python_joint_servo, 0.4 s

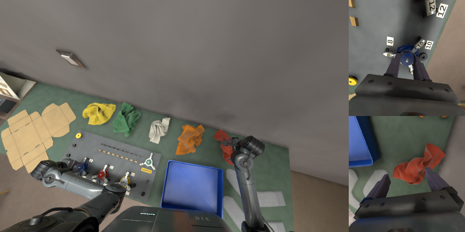R joints -19 15 -2 125 43 -110 56, 299 -330 144, 0 0 -100, 100 0 0, 94. L joints 0 -2 78 96 -10 -94 10, 138 617 51, 0 0 -100, -98 21 0, 36. Torso joints 562. Base. Camera 216 4 869, 36 2 -93, 7 -100 0
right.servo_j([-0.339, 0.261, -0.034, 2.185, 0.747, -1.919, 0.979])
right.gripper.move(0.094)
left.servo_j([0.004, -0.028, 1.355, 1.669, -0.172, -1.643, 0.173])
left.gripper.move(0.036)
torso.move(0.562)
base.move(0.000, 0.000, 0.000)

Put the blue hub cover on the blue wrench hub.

left.gripper.move(0.051)
